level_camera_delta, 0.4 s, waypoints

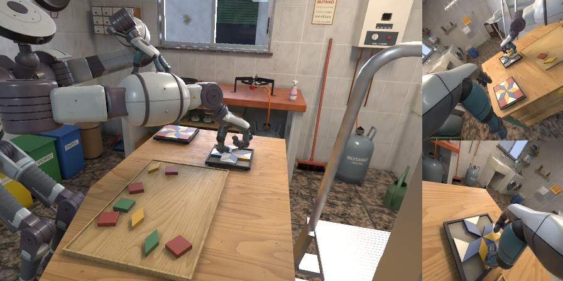R 98 399 865, 5 100 2, 92 -5 40, 20, tips 24 29 133, 25 86 136, 9 54 87. L -256 201 1145, 0 100 0, -97 0 22, 119, tips 22 14 152, 30 -130 154, 6 -130 154. Camera 445, 1 38 92, 100 -4 0

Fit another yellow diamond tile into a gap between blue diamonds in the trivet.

R397491468500557500499t500500500i500500500m500500504 L500500500500500500500
